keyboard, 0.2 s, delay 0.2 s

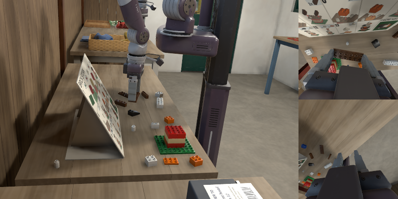R -42 202 1722, 0 100 0, 44 0 90, 37. L -33 365 1034, -1 100 1, 12 -1 99, 88. Base. Camera 525, 2 35 94, 100 -7 0

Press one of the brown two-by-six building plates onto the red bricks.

L> d35 f13 s27 q4 x10
